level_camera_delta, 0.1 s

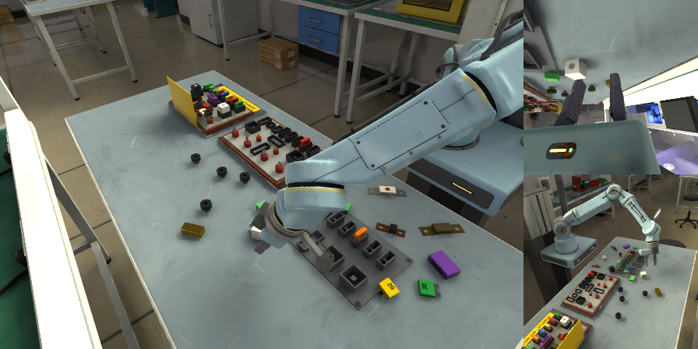R -29 470 350, -44 88 16, -35 0 -94, 38. Base. Camera 533, -4 65 76, 100 6 0

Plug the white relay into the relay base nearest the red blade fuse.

R500500508500500500500 B500500500
